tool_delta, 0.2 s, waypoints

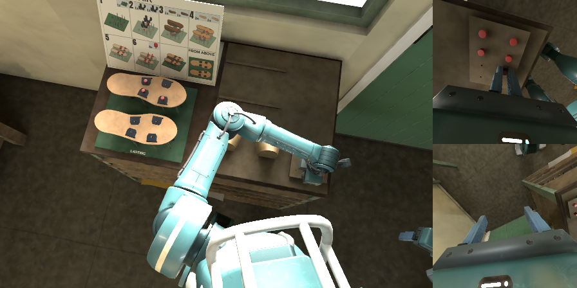R 560 913 -44, 1 100 -1, -88 1 48, 80. L 308 1070 189, 0 100 1, -19 1 -98, 11. Base. Camera 1951, 0 97 26, 100 0 0

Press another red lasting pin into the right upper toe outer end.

R500500500 L500500500500500500490 B500500500
